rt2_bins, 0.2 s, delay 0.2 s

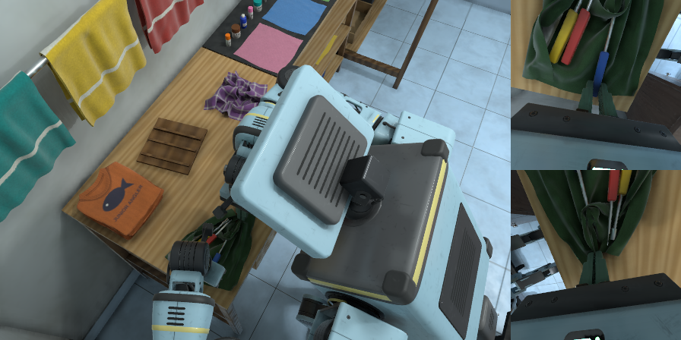R 427 33 826, 1 11 -99, 100 -5 0, 2. L 442 216 824, 0 -9 -100, -100 4 0, 12. Base. Camera 217 372 1811, 21 -43 -88, -91 -41 -2

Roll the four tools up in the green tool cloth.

0 128 127 128 129 128 128 252 128 128 128 128 128 128 250 128 128 128
